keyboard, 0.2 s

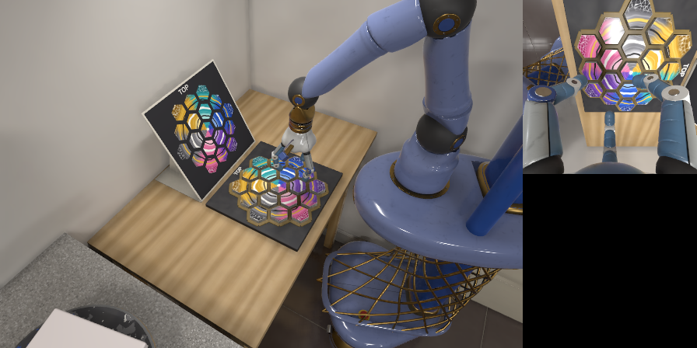R 93 739 702, -1 100 -1, -49 1 87, 74, tips 0 -45 147, 39 22 146, -39 22 147. Base. Camera 892, -1 74 67, 100 1 0

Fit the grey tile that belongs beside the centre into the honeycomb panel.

> d22 r7 w5
